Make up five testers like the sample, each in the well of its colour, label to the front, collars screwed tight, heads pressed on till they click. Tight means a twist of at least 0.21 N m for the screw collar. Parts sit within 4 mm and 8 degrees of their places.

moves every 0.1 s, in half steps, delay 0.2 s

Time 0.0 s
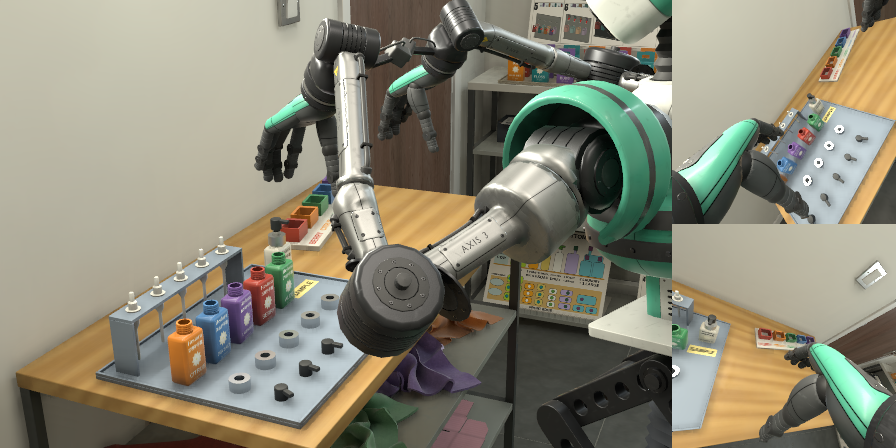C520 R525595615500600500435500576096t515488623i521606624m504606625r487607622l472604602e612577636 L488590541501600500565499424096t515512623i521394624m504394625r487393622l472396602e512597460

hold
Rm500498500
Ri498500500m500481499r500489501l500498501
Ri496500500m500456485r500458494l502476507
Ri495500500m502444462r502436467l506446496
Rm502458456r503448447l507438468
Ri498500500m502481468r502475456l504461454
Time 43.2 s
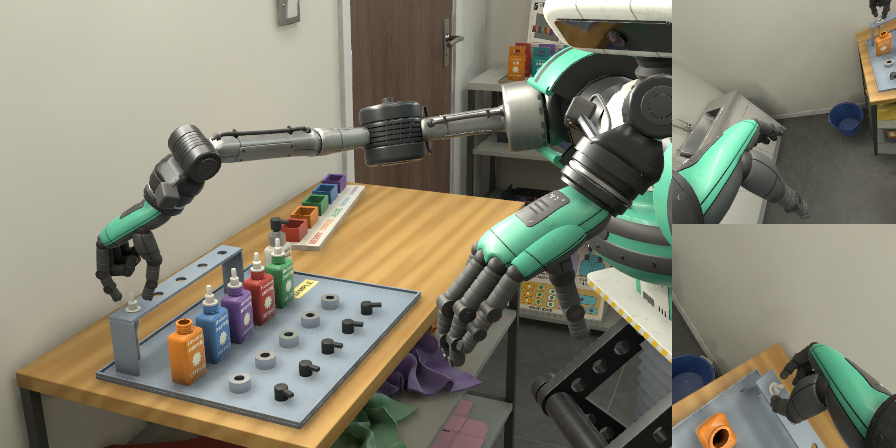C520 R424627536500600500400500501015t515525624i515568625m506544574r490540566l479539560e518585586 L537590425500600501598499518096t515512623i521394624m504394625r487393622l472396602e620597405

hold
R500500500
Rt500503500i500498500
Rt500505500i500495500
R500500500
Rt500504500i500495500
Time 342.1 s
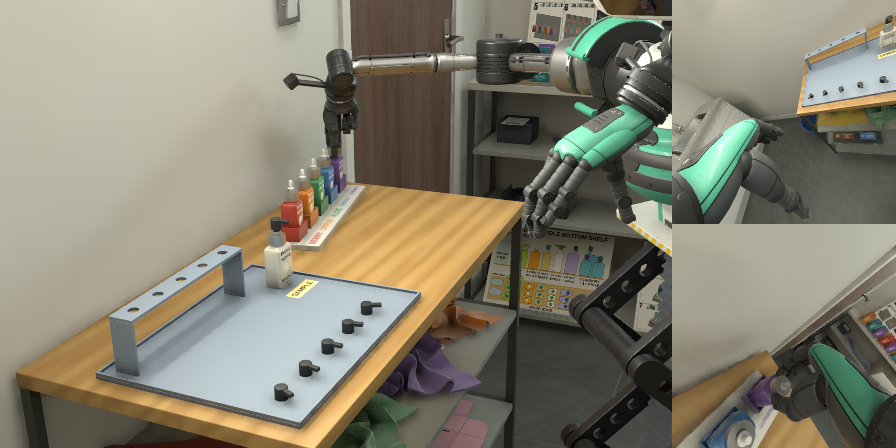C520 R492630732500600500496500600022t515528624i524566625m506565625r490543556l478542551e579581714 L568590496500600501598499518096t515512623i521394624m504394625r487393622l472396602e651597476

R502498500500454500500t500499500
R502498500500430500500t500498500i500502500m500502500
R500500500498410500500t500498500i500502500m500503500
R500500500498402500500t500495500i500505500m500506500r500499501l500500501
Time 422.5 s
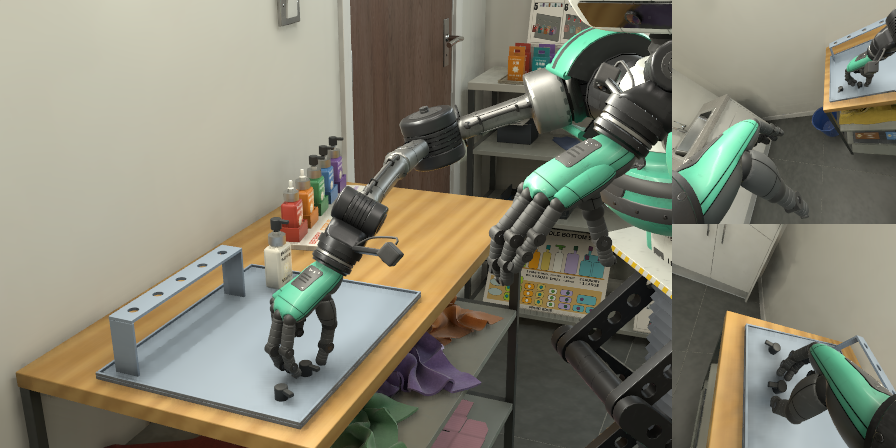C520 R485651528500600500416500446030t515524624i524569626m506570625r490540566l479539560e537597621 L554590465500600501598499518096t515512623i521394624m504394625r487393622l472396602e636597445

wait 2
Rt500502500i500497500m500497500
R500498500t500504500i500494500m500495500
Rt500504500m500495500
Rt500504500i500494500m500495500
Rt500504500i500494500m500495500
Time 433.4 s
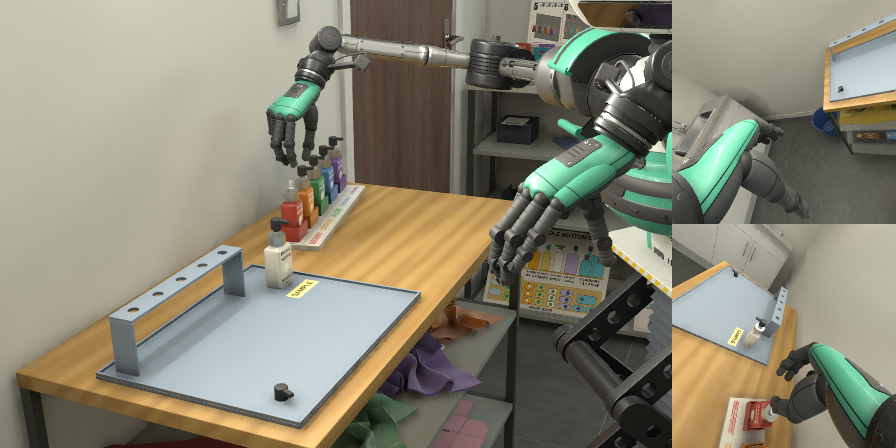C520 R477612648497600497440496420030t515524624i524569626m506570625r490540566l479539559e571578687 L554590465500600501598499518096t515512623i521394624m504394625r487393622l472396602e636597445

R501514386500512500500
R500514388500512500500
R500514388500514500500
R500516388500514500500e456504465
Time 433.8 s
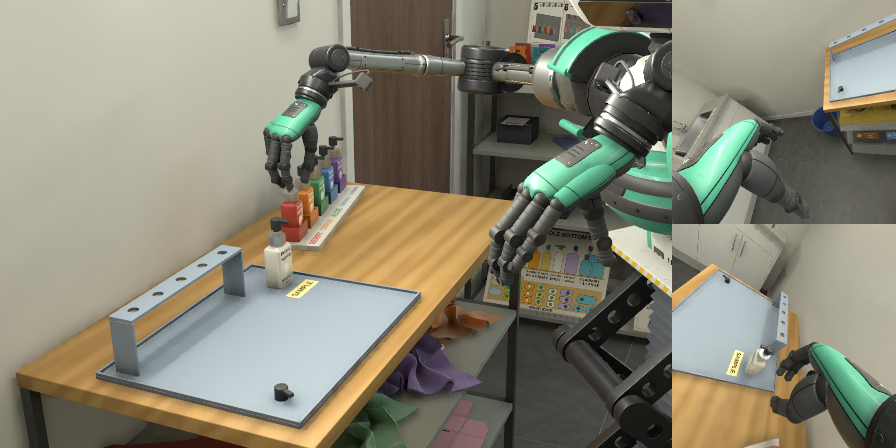C520 R477615623497600498432497426030t515524624i524569626m506570625r490540566l479539559e566580684 L554590465500600501598499518096t515512623i521394624m504394625r487393622l472396602e637597445

R500516388500514500500e451502458
R500516388500514500500e450506452
R500520388500514500500e447510443
R500524390500514500500e449510438
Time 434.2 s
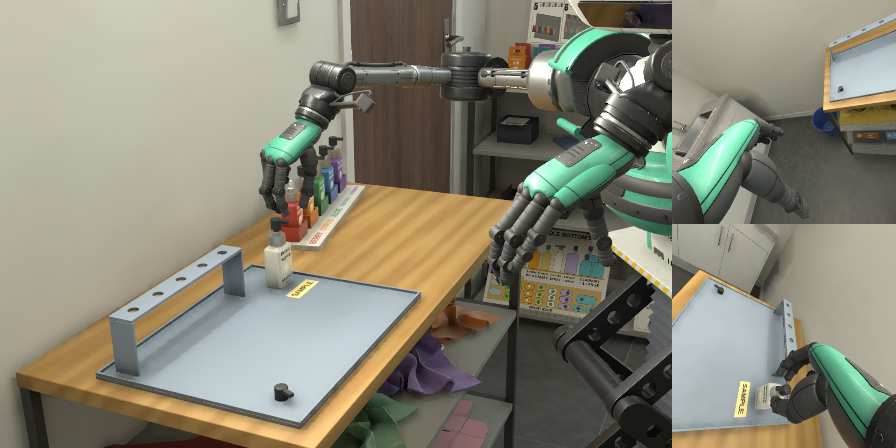C520 R477618600498600499425497434030t515524624i524569626m506570625r490540566l479539559e557582677 L554590465500600501598499518096t515512623i521394624m504394625r487393622l472396602e636597445

R500526390500514500500e450512430
R500524390500514500500e453510424
R500528390500514500500e457510417
R500526390500514500500e460510411
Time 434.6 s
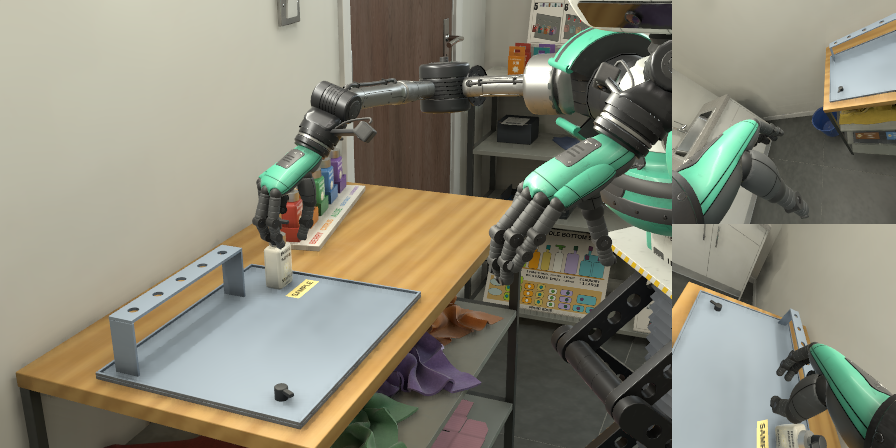C520 R477623576499600499419498442030t515524624i524569626m506570625r490540566l479539559e546584663 L554590465500600501598500518096t515512623i521394624m504394625r487393622l472396602e636597445

R500526390500512500500
R500526390500512500500
R500526390500512500500
R500526390500510500500
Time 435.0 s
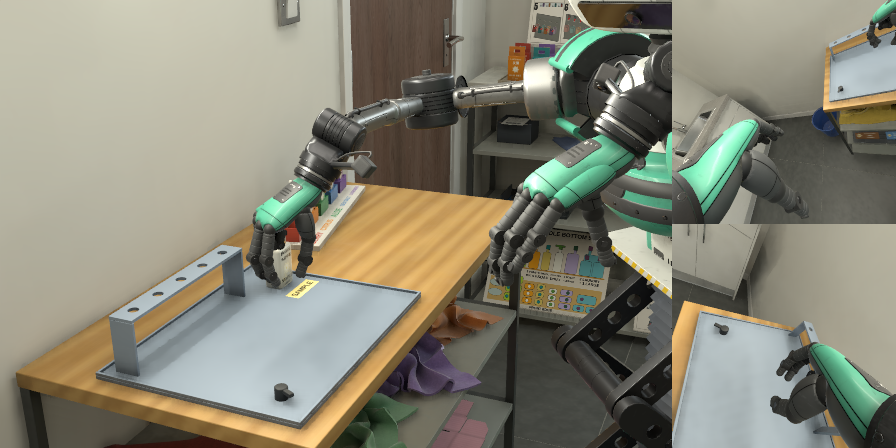C520 R477629552500600499414499450030t515524624i524569626m506570625r490540566l479539559e537586644 L554590465500600501598499518096t515512623i521394624m504394625r487393622l472396602e636597445

R500526392500510500500e497502387
R500526392500510500500e505498385
R501530398500508502500
R500540411500508502500
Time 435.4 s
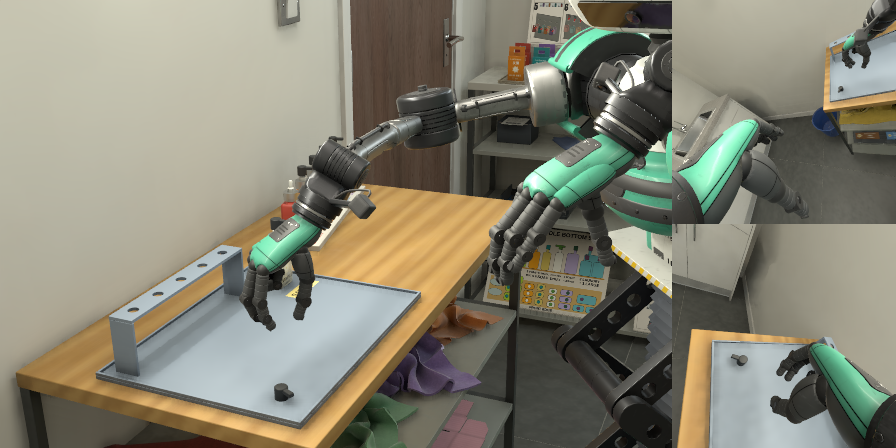C520 R477635529501600500410501457030t515524624i524569626m506570625r490540566l479539559e535588621 L554590465500600501598499518096t515512623i521394624m504394625r487393622l472396602e636597445

R499542439
R500538467
R499524492
R498508500
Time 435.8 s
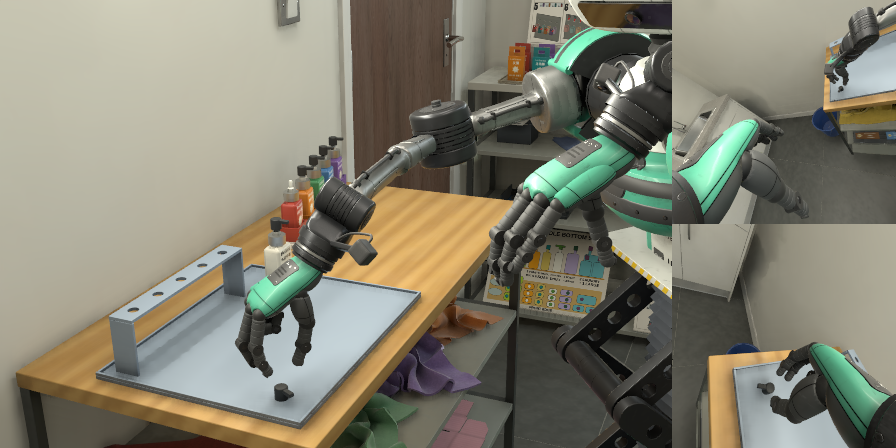C520 R478643512500600500408500461030t515524624i524569626m506570625r490540566l479539559e539590599 L554590465500600501598499518096t515512623i521394624m504394625r487393622l472396602e636597445

hold
R500500500
R502502500
R502512500500502500500
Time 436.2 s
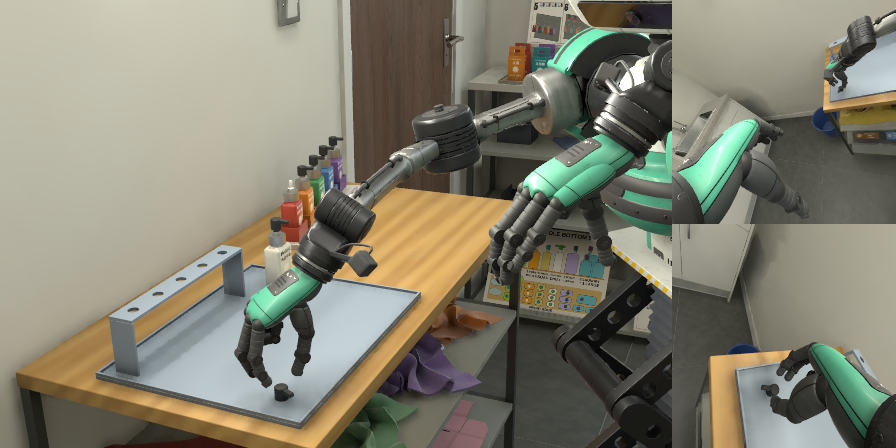C520 R477645512500600500408500461030t515524624i524569626m506570625r490540566l479539559e540591597 L554590465500600501598499518096t515512623i521394624m504394625r487393622l472396602e636597445

R500522502500504500500
R500528502500504500500
R502528500502504500500
R502518500
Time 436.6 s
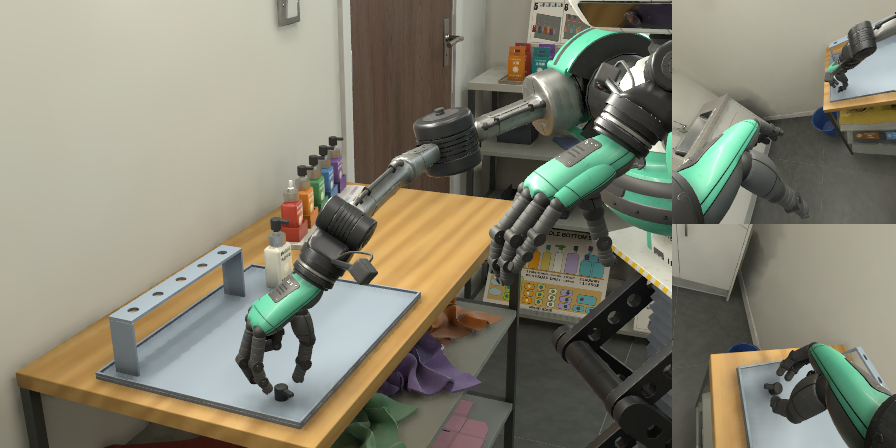C520 R477648512500600500407500462030t515524624i524569626m506570625r490540566l479539559e540592597 L554590465500600501598499518096t515512623i521394624m504394625r487393622l472396602e636597445

hold
hold
hold
hold
R500498500t500503500i500496500m500498500
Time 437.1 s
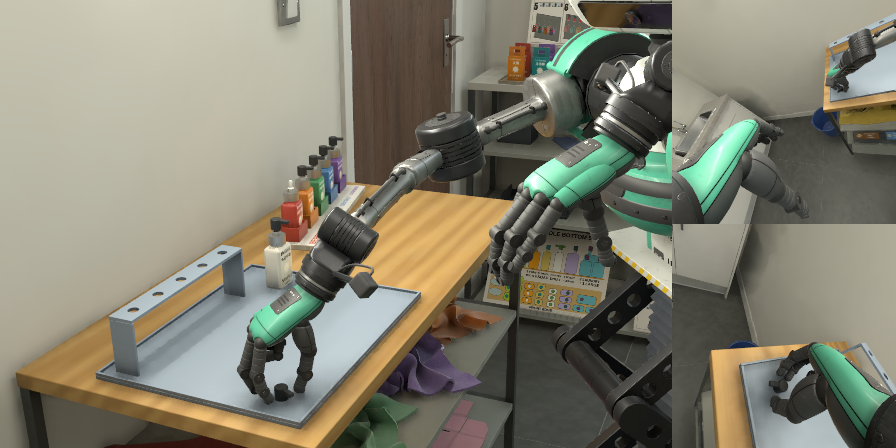C520 R478651512500600501407500464030t515524624i524569626m506570625r490540566l479539559e541594596 L554590465500600501598499518096t515512623i521394624m504394625r487393622l472396602e636597445

R500496500t500505500i500493500m500496500
R500498500m500496500
Rt500505500i500493499m500495500
Rt500504500i500493499m500496500
Rt500504500i500494500m500495500
Rt500504500i500496500m501495500
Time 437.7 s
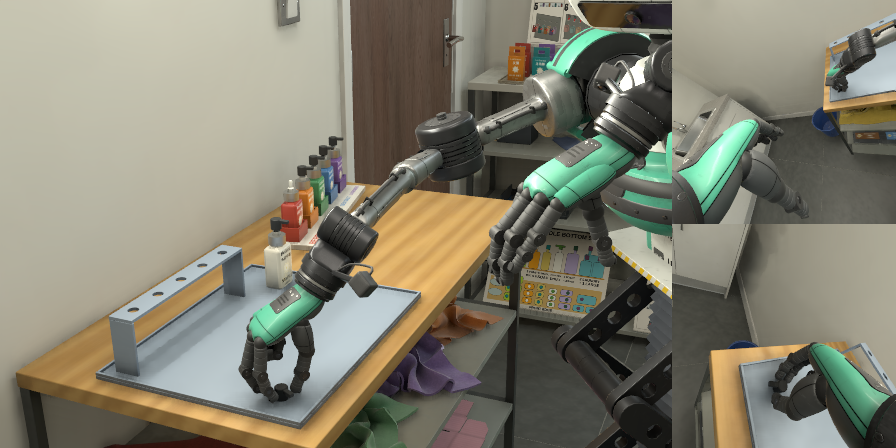C520 R478651512500600500407500464019t515529624i524562626m506565625r490540566l479539559e541594596 L554590465500600501598499518096t515512623i521394624m504394625r487393622l472396602e636597445

Rt500499500i499501500m501495500
Rt500503499i499497499m500499499
Rt501511497i499495498m499497498r500500499l500501499
Rt502515496i499493498m499496498r500500497l500500497
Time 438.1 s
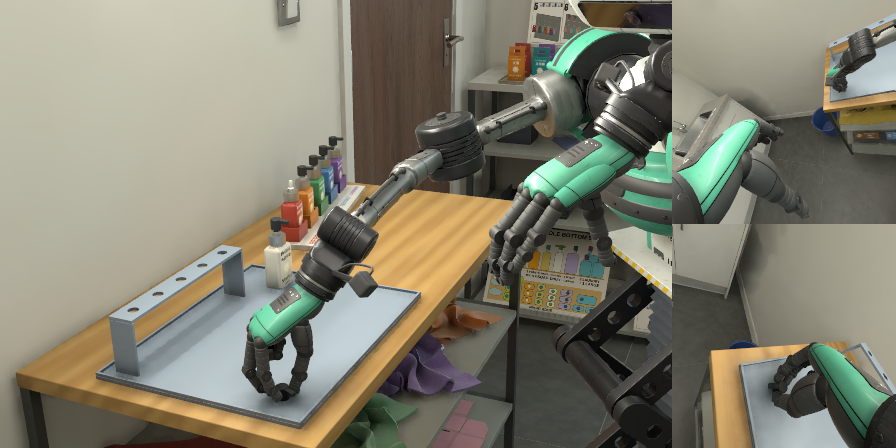C520 R478651512500600500407500464013t515531625i524558626m507561626r490540566l479539559e541594596 L554590465500600501598499518096t515512623i521394624m504394625r487393622l472396602e636597445

R500498502l501500497
R499482504i499493498m500495498r500500497l501500497
R500466512498498500500t501512496m500494497r500500497l501501498
R499452538500496500500l500500498e475478556
